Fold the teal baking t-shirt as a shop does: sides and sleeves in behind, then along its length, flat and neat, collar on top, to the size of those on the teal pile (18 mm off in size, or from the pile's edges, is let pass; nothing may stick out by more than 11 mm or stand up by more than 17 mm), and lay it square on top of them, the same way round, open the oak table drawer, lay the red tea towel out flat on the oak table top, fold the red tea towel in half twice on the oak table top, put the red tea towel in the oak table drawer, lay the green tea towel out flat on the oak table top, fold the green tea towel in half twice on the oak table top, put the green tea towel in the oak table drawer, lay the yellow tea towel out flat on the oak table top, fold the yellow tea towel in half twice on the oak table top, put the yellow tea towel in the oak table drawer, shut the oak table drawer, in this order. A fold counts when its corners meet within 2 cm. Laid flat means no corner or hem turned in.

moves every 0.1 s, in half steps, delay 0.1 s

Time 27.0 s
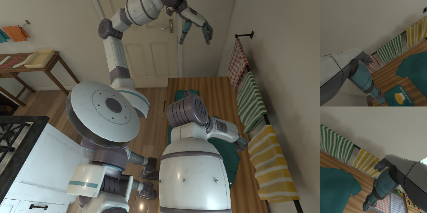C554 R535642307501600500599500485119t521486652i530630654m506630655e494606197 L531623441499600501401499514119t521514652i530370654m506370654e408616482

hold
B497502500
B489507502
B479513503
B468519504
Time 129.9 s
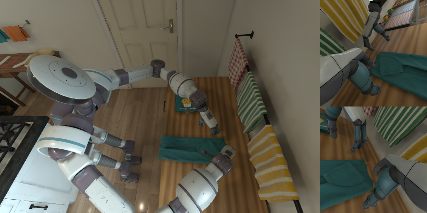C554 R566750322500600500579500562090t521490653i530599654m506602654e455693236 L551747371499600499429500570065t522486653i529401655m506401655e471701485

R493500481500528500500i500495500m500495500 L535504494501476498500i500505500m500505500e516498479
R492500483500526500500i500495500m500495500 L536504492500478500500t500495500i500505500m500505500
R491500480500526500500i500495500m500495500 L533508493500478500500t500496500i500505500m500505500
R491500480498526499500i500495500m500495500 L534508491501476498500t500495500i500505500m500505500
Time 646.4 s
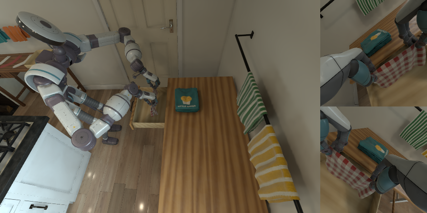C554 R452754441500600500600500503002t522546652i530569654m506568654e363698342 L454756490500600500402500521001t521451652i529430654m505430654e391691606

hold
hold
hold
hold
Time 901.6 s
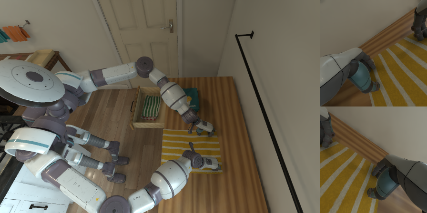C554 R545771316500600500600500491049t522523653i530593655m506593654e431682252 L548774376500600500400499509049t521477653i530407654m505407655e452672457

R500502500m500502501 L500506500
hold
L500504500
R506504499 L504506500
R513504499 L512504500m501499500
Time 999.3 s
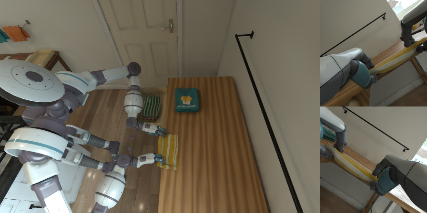C554 R466774330561579502579439503008t523546650i530574653m506576653e371728221 L468776378560579487423561517006t523450649i530426653m506423652e416710499

Rt500508498i500493499m500495499 Lt501495499i500508498m500503500
Ri500492498m501495499 Lm500504500
Ri500493498 Lt500495499i499508498
Rt500506498i500494498 Lt500496499
R501504498501500503500t500504499i500496499m500496499 L501506503501500503500t500498500i500507498
R501502498500500512500t500501500i500498500m500498500 L501504503504500512500t499501501i500505499m501502500e509484501
R500498500500500522500t499496501i500502500m500501500 L502502501505500522500t499508502i500499500m500499500
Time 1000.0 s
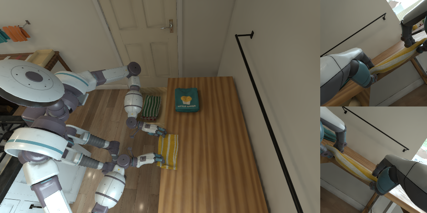C554 R466774330561579502579439503008t523546651i530573653m506575654e371728221 L468775378560579487423561517005t523450650i530426654m505424653e416710499

R500498500499500523500t499490502i500507501m500505501 L502502501505500522500t499514503i500494501m500495501
R498500499499500521500t499493502i500504501m500502501 L499502502504500519500t499509502i500497501m500498501
R496502500500500514500t499492501i500507501m499505500 L494502501503500514500t499510502i500494501m500495501
R496502500499500509500t500497500m499503500e509488497 L494502501502500508500t500503500m500498500
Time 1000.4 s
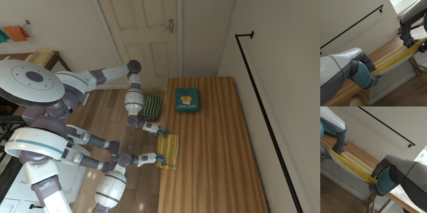C554 R465774330549587501587451503021t522538653i530578654m506579654e374724220 L467776379548587489415549519021t521462653i530421654m506421654e418705500

R496506500501500503500t500495500i500507500m500505500 L494504501t500505500i500494500m500495500
R496506500501500498500t500499500i500503500m500501500 L494506501500500500500t500499500i500498500m500499500
R493508500500500496500t500496500i500504500m500504500 L494508501499500494500t500503500i500496499m500497500
R493510500500500493500t500498500i500501500 L494510501498500492500e497510498
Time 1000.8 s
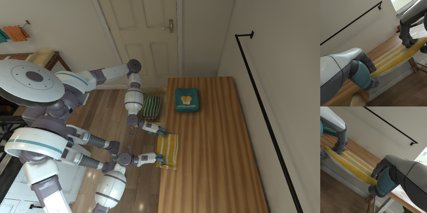C554 R464774330547588502588453503032t521533653i530585655m506586655e374724220 L466776379545588490414547519031t521466653i530415655m506415655e417705500

R496510500501500491500t500495500i500503500m500505500 L494510501498500492500t500506500i500495499m500496499e499508497
R498508499500500493500t500498500i500501500m500502500 L497508501499500494500t500502500i500498500m500499499
R501506498t500495500i500504500m500504500 L503506499t500505500i500496500m500496499
R506504499501500503500t500498500i500502500m500502500 L507502500501500503500t500503500
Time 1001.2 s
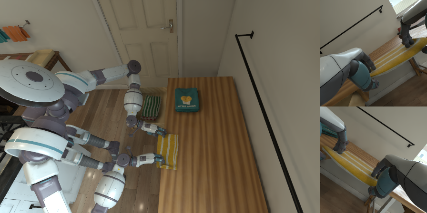C554 R463775330552586501586448503040t521529653i530589655m506590654e372725220 L465777379550586489416551519040t521470653i530410654m506410654e417707500

R510502499500500507500t500495500i500505499m500505499 L508502498501500506500t500506500i500493500m501494500
R511502498500500507500t500498500i500503500m500502500 L510502499501500506500t500503500i500496501m501497501
R510502499500500507500t500495500i500506500m501505500 L510502499501500506500t501505500i500494500m501495500
R507500500t500494500i500507500m501506500 L507500500501500506500t501506500i500494500m500494500
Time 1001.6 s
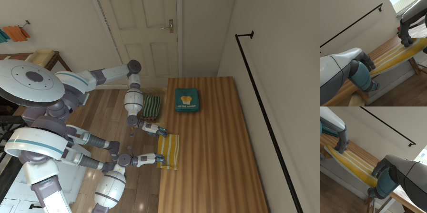C554 R464776329549587502587451503047t521526653i530593654m506594654e373725220 L466777379547587490415549519050t521475653i530405654m506406654e417706500

R506500499i500507500 Li500494500m500494500
R503500499499500502500m500504500 L503500499t500503500
Ri500499500m499500501 Li500501500m499501500
Ri500497500m499498501 Li500504500m499503500
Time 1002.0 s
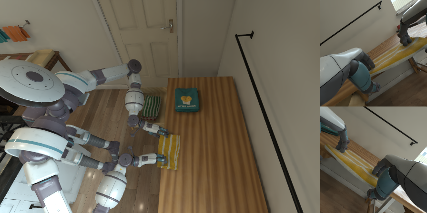C554 R465776329547588501588453503059t521520653i530600654m506600654e374724220 L467778379545589490413546519061t522481653i530399655m507399654e418705499

Rm500497500
Ri500498500m500498500 Li500503500m500502500
L500500500
Rm500499500 Li500502500
hold
R500498500502500501500t501499500 L500498500501500503500
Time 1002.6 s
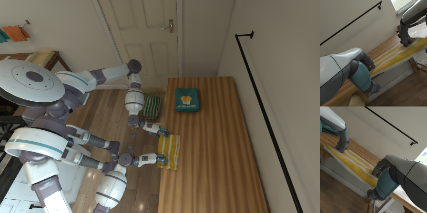C554 R465776329547589501588453503057t521520653i530597654m506597655e374724220 L467777379545589490414546519058t521481653i530403655m506403654e418705499

R497494501501500503500 L497496501501500506500
R497488501500500507500t500498500i500501500m500501500 L497490501502500508500t500501500i499500500m500499500
R498484499501500510500 L497484501502498511500i500499500
R501480498500500514500t499500500i500500501m500501500 L500480500503498514500t500500499i500499500m500501500
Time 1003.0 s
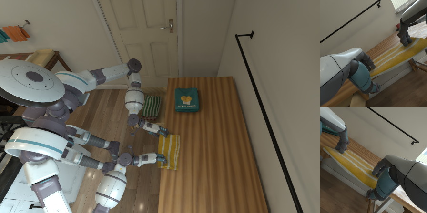C554 R464774329543590502590457503058t521518653i530597654m506597654e375723220 L466776379541591491411542519058t521481653i529403655m506402654e418703500

R503476499498500518500t500501500i500499500e527472498 L503478499505500518500t500499500m500501500e514466500
R509472501499500521500i500499500e536468499 L508474498505500522500t500498500i500502500m500503500e520456499
R515470503499500523500t501506500i500497500m500498500 L514468497505500525500t500495500i500503500m500501500e522454495
R517472504498500525500t500501500i500498500m500499500 L518470495504500527500t500499500i500501500e524456492
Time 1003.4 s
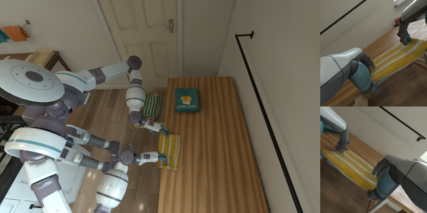C554 R465769329531595501595469503058t521519653i530597655m506598654e380718219 L467771379528596494406529520056t522480653i530404655m506404654e421697500

R521470504498500525500t500503500i500497500m500496500 L520472494504500527500
R523480505499498523500t500504500i500496500m500498500 L523480494505500525500t500496500i500504500m500502500
R531486503500500522500t500501500i500498500m500499500 L529486492506500520500t500499500i500502500m500501500
R540498504500500519500t500503500i500497500m500497500 L539498492504500517500t500496500i500504500m500504500
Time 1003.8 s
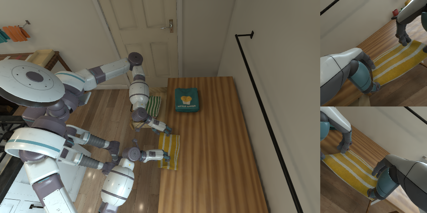C554 R469764330514599501599486503050t521523653i530593655m506595654e388713221 L471766378510599498403511521051t522477653i530406655m506405654e426688497

R553502506500500514500m500499500 L555502488501500513500t500499500i500501500m500500501e524480477
R564504503499500513500t500507499i500495499m500497499 L570506488502500511500t500494499i500504499m500501500e528482471
R572506503499500513500t500501500i500498500m500498500 L578506486502500508500t500499500i500502500m500502500e529486466
R572508503500500512500t500499500m500499500 L576510485501500510500t500501500i501500500m500502500e527492465
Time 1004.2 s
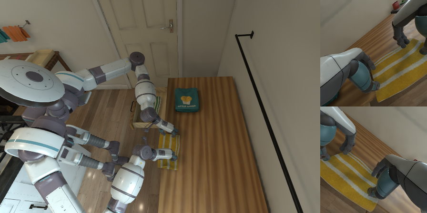C554 R482765331500600500600500503042t522528653i530588654m506592654e399710228 L485768375500600500402500521044t522473653i530410654m506407654e433684490

R567508503500500512500t500503500i500497500m500499500 L571508486501500510500t500497500i500502500m500502500e526490467
R554508501500500512500t500500501i500499500m500499500 L557510489502500508500t500500501i500501500
R538508500501500510500t500503500i500498500m500496500 L539510492502500508500t500497500i500503500m500504500
R521508501 L521510497t500498500m500502500
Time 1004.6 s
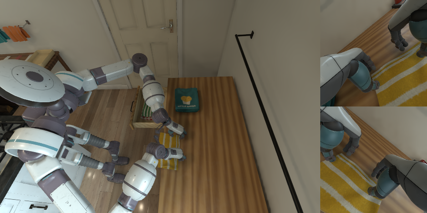C554 R494767332491600500600509503040t522528653i530587655m506590654e407709234 L498770373492600502403491521042t522473653i530411654m506409654e439683483

R506510502499500497500t500503499i500499500m500501500 L507510500499500497500t500491498i500506499m500504499
R497514501500500493500t500507499i500495499m500500499e493504496 L499512502t500499500i500501500m500502500
R494514501500500493500t500499500i500499500m500501500 L496512500499500494500t500499500i500501500
R496512500502500494500t500504499i500497499m500497500 L496510500t500495500i500503500m500503500
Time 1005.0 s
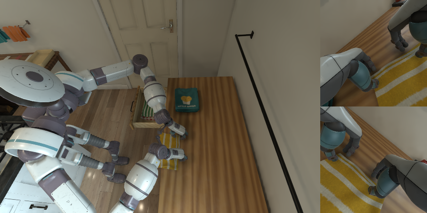C554 R495769332493600500600507504034t522532653i530584654m506589654e407710235 L498772373493600502402493521034t522468653i530415654m506413654e439684483

R496510500t501510498i500494499m500495500 L497508501t500501500i500499500m500501500
R496506500499500497500t500498501i500502501m500499501 L497504501t500503500
Ri500504501m500499500 Lt499505501
Lt499504501m500499500
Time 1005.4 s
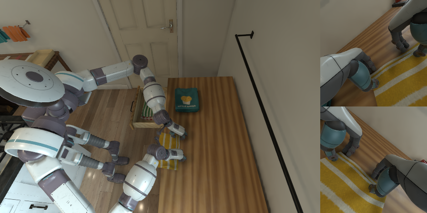C554 R494771332496600500600504504029t522535652i530583654m506586654e405711234 L498773373494600501402494521034t522469653i530414654m506414654e438685483

Lt500504501
Rt500499500
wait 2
R500500500501500498500 L500502500
L500500500501500503500
R504502500 L503500499
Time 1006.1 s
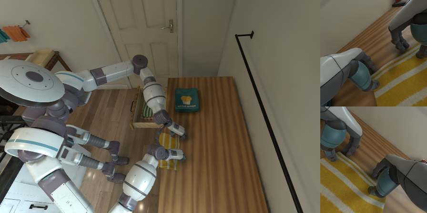C554 R494771332497600500600503504035t521530653i530586655m506586654e405712234 L498773373494600501402494521038t521471653i530413654m506413654e438685483

R508500498
R510500499 L504502500
R510500499 L504500500t500499500
R510502499 L504500500
